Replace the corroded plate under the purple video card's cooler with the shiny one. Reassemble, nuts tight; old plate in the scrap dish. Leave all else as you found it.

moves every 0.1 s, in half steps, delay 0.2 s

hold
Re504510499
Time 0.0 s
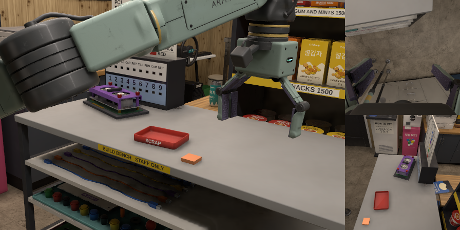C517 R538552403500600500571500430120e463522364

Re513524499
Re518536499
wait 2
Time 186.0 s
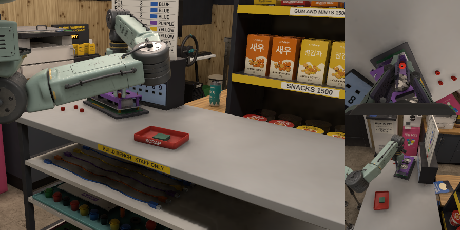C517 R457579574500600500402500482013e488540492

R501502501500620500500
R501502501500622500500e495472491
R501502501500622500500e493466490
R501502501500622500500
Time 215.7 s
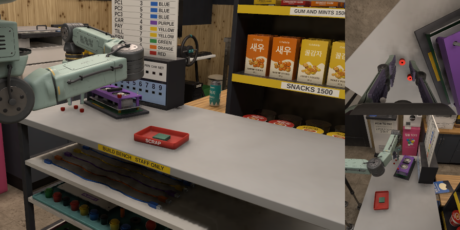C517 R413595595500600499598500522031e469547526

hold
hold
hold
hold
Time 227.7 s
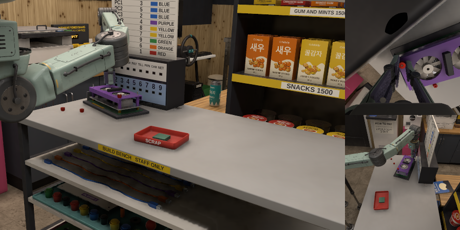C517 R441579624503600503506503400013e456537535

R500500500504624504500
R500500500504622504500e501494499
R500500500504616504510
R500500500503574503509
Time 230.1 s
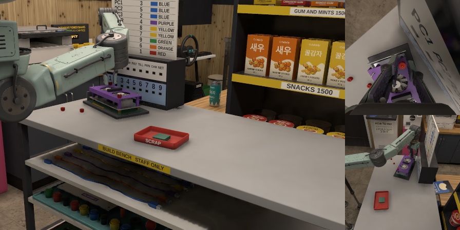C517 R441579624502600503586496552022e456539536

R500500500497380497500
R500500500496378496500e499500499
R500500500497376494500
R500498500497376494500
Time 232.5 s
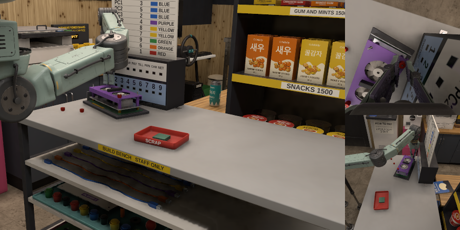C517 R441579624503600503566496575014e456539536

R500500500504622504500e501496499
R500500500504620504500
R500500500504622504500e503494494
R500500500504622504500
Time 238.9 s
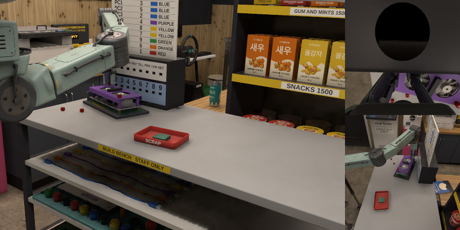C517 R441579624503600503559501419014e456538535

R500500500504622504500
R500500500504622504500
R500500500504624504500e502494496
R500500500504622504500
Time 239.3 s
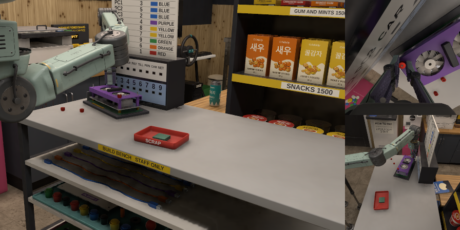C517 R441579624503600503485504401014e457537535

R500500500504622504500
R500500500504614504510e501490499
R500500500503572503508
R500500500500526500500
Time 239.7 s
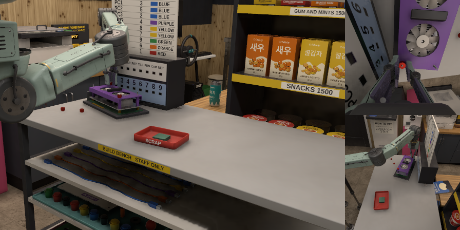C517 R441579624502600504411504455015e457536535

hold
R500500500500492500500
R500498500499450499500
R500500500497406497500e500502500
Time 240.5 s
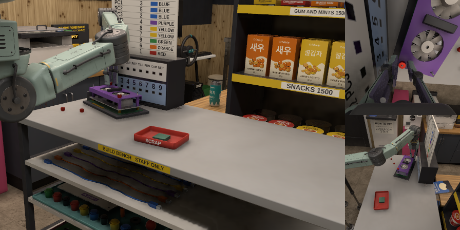C517 R441579624502600504465505407022e457537535

R500498500496378496500
R500500500497380494500e500504503
R500500500497378494500
R500500500496378496500e499500499
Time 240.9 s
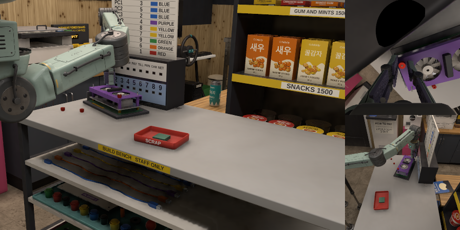C517 R441579624503600504560501420022e457538535

R499500501497376497500
R501500501497378497500
R501500501497378494500e499502501
R499500501497380494500
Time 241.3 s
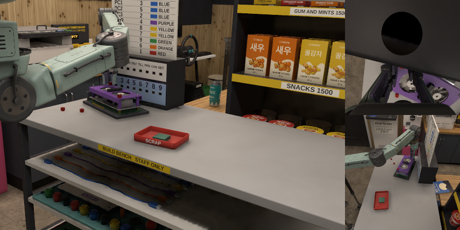C517 R441579624502600503599498488022e457539535

R499500501497380494500e499500501
R500502500496376496500
R500500500497378497500e501500499
R500500500497380497500
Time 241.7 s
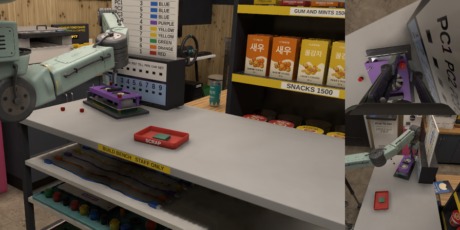C517 R441579624503600503571496570022e456539536

R500498500499380496500
R499500501497378494500e499502501
R500502500497378494500
R500500500497376494500e500498500
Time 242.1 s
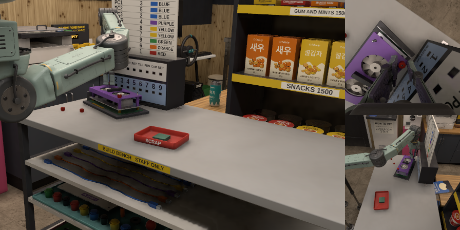C517 R441579624502600504491497600022e456540536

R500500500496380496500
R499500499497380497500e501498499
R499500499497378497500
R501500499499386496486
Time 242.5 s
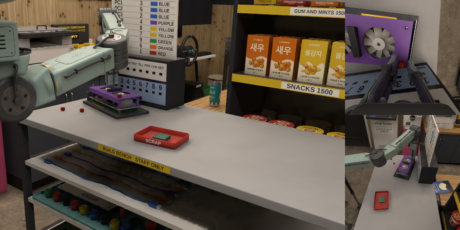C517 R441579624502600504411500545022e456540536

R500500500499426496500
R500500500499472499500
hold
hold
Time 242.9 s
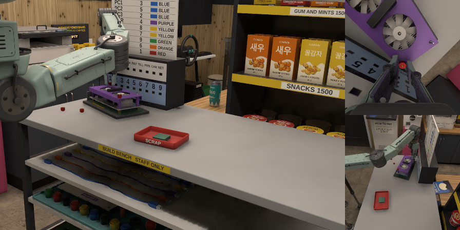C517 R441579624503600503400503502014e457541536

hold
hold
R500500500501550501500e502496496
R501500501503600503500
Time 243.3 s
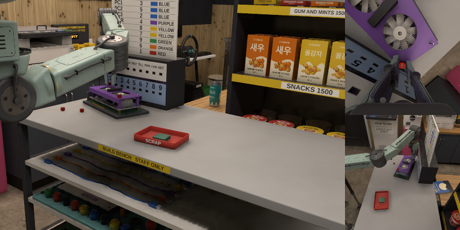C517 R441579624502600503400502506014e457541536

R501500501504622504500e500494500
R500500500504620504500
R500500500504622504500
R501498501503620506500e499494499
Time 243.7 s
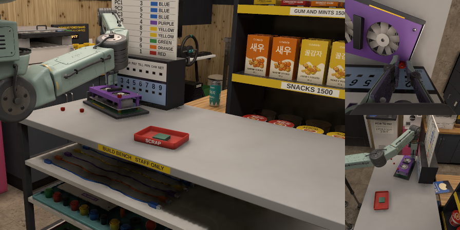C517 R441579624503600504433499574014e457540536

R501498501503622506500
R500498500504624504500
R500498500504622504500e503498497
R501498499504622504500
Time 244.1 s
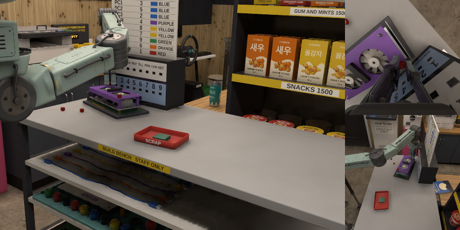C517 R441580624503600503515497599014e456540536

R501498499504622504500e503494497
R500498500504624504500
R500498500504622504500e501496499
R500498500504622504500
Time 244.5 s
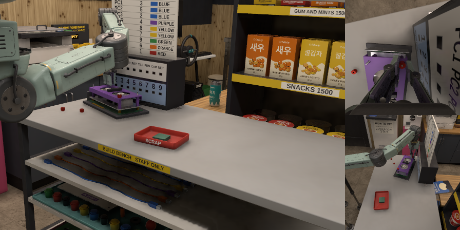C517 R441580624503600503587496550014e456539536

R500498500504620504500e503494494
R500500500504622504500
R500500500504622504500e501494499
R500500500503624506500
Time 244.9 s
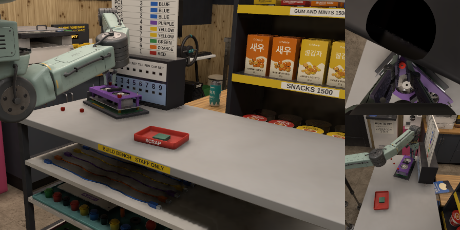C517 R441580624503600504593499464014e457538535

R500500500503624506500e500494497
R500500500503622506500
R500500500504624504500
R500500500503624503500e499494499
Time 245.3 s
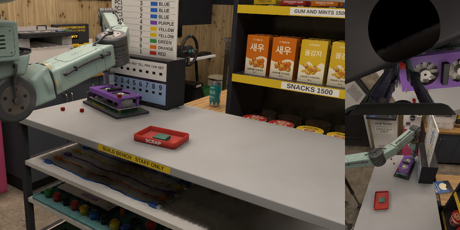C517 R441580624502600504518503402014e457537535

R500500500503622503500
R500500500504622504500e500492500
R501500501504622504500
R501500501504616504500e500492497
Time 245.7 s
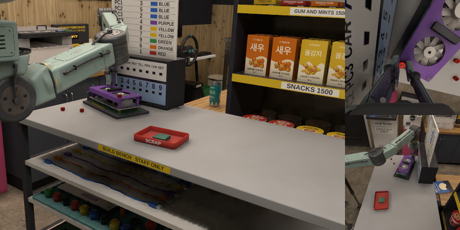C517 R441580624503600503444504417014e456536535

R500500500503574503500
hold
R500500500500506500500
hold
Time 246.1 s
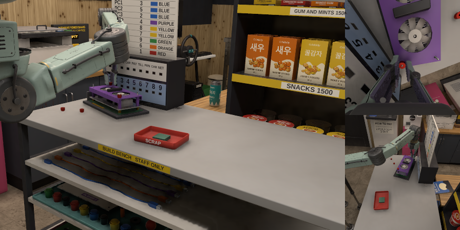C517 R441580624502600504409503459013e457535535

R500500500500502500515
hold
hold
hold
hold
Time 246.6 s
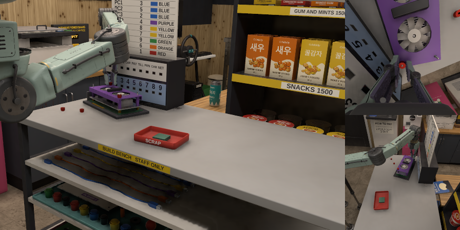C517 R441580624502600503409503460024e456535535

hold
R500498500500492500500
R500486500499452499500
R497474497497412497500e493488501
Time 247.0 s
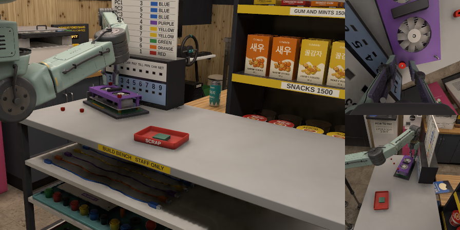C517 R441579624502600504409503458028e456535535

R477464478494388500503e500484494
R453464456493386501500e512486486
R434476435496384501500e529492476
R423492424497386500500e536500469
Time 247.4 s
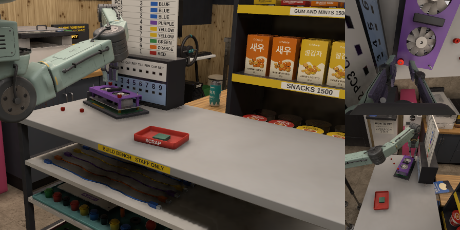C517 R437574621501600502452502412031e457533533

R417500416497384500500e534504471
R415500418499384501500
R415500418499384501500e519502482
R421506421499384501500e512488483
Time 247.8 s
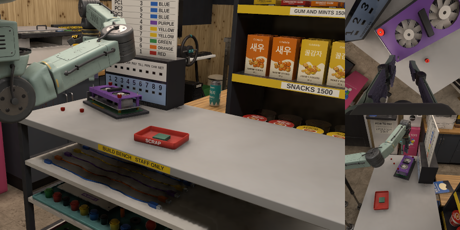C517 R419572603500600501544501410031e464533528

R432526433497384500500e509508495
R451548450497386500500e510536505
R471578472499386501500e512558508
R488592487499394501500
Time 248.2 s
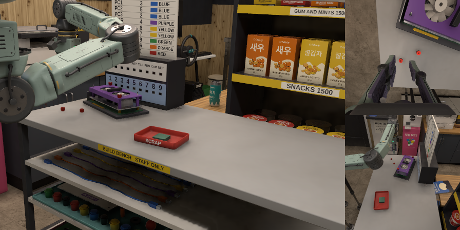C517 R404577589501600501597500475031e466536526

R496566496499430501500
R497524500
R499502499500496500500
hold
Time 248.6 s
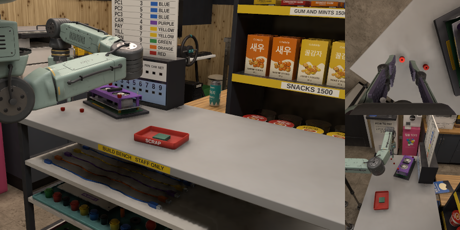C517 R403590587500600500597500525031e468545527

R500502500
R500516500500500500500
R500532500
R500534500
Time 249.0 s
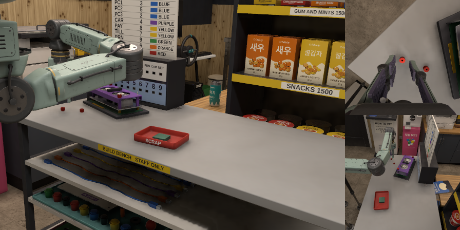C517 R403590587500600500597500525031e468546527

R500524500500500500477
R501516499
R500508500
hold
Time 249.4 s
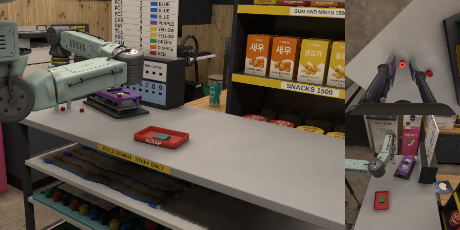C517 R403597587500600500597500526030e469549527

hold
hold
hold
hold
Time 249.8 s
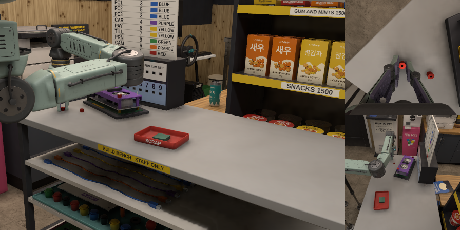C517 R403597587500600500597500526013e469550527

R500470500500458500500e497482500
R500438500500414500500e494464500
R501422499500394500500e493444496
R500426500500396500500e492434491
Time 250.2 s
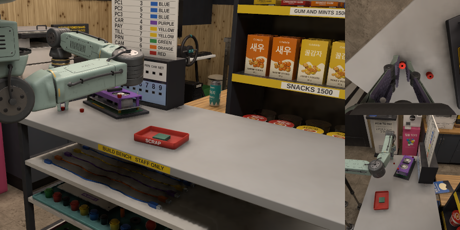C517 R403591587500600500584500553013e468546527

R503430503500394500500e489438491
R507436507500396500500e489468500
R515446516500394500500e490470498
R522460526500394500500e490476501
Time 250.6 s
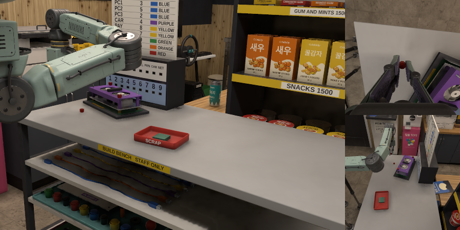C517 R403578587500600500533500595013e466535526

R531474536501394499500e491498508
R541486544501396499500e493494504
R546496550501396499500e491492505
R549498553503396500500e491506511
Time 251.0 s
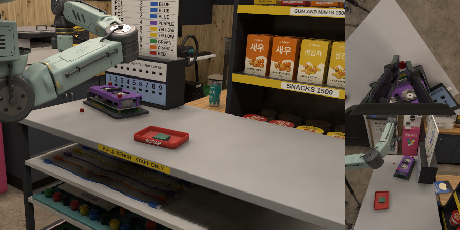C517 R410570595500600499448500586013e464532527

R549502555501396501500e490516515
R549502555501396499500e484516521
R546506553501394499500e482518522
R540510542501404499500e485518519
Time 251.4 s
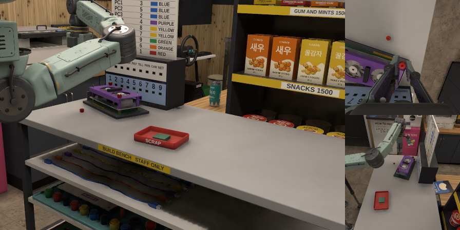C517 R421569606499600500403499525013e461534530

R525508526501438499500e491510511
R508504509e499500501
hold
hold
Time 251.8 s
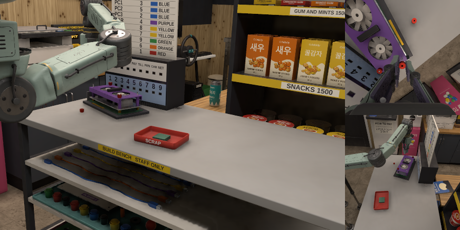C517 R426571612500600500402500480013e459536533

R499516501500494500500
R499530501500490500500
R501528501500492500500
R503518500
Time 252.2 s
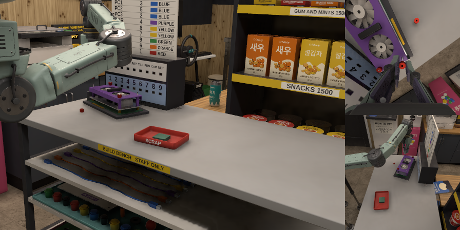C517 R426573612500600500403500477013e460538533

R500510500
R499512499
R500512500
R500512500
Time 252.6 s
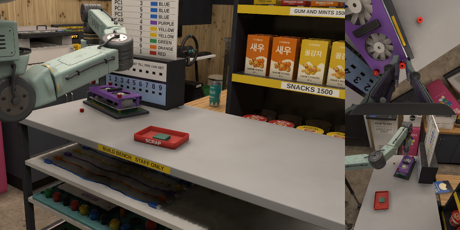C517 R426576612500600500403500475013e461540533

R500510500
R500510500
hold
hold
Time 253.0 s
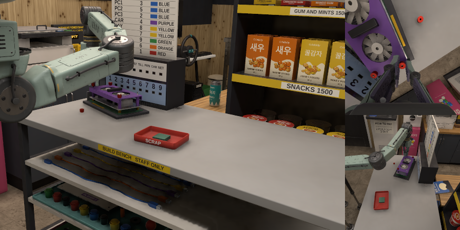C517 R426579612500600500403500475013e461541533

R501502501500550500500e502494496
R501502501500600500500
R501502501500622500500e500492497
R501502501500622500500
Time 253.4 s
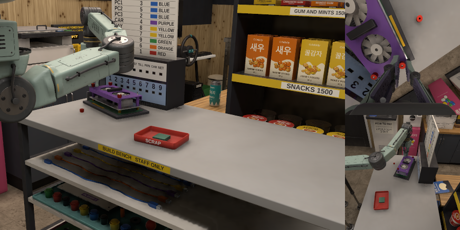C517 R426579612500600500400500498013e461540532

R501502501500622500500e500490497
R501502501500624500500
R501502501500624500500e502488493
R501502501500622500500
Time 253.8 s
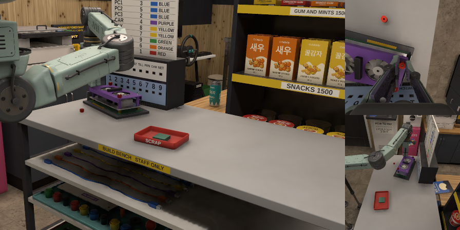C517 R426579612500600500436500577013e461538532

R501502501500622500500e499488499
R501502501500622500500
R501502501500624500500e499486496
R501502499500624500500
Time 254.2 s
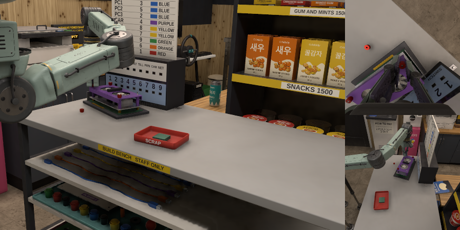C517 R426579612500600500520500598013e461536531

R501502499500622500500e500484494
R500502500500622500500
R500502500500624500500e497484497
R500502500499624501500
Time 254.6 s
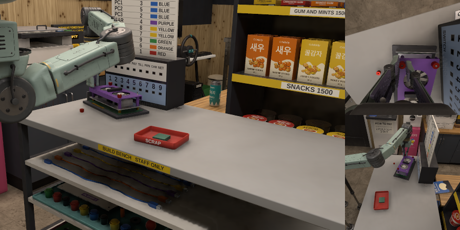C517 R426579612500600500589500546013e461533530

R500502500499624501500e497482494
R500502500500620500500
R500502500500622500500e496478493
R500502500500624500500
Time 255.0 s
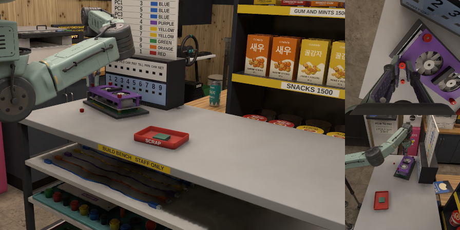C517 R426579612500600500586500449013e460530529

R500502500500622500500
R500502500500622500500
R500502500500624500500
R499502501500624500500
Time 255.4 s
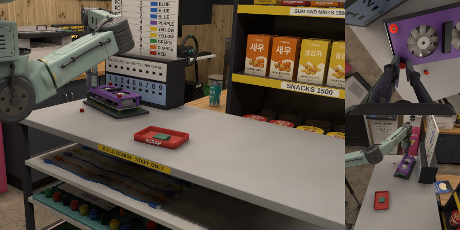C517 R426579612500600500524500403013e460527529

R499502501500624500500
R499502501500614500510
R500502500500574500509
hold
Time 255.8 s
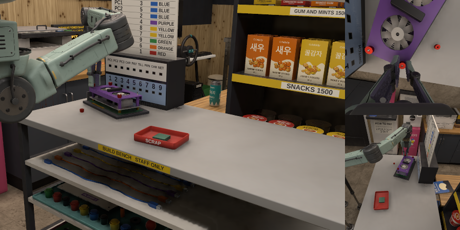C517 R426579612500600500440500420013e459525528

R500498500500504500500
R500498500500492500500
R500498500500450500500e501504501
R500500500500406500500
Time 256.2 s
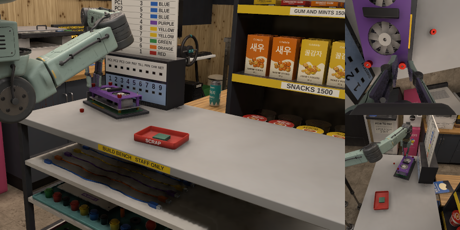C517 R426579612500600500424500435022e459525528

R501500501500382500500e506518503
R500502500500380500500
R500500500500378500500e506518503
R501500499500378500500
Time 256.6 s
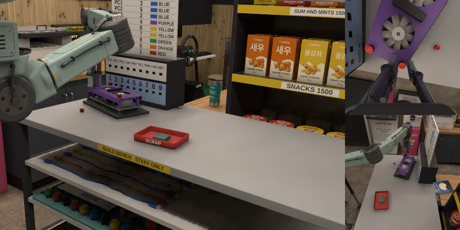C517 R426579612500600500482500402022e460528529

R503500500500378500500e503514503
R501500501500378500500
R499500501500378500500e501514504
R499500501500378500500
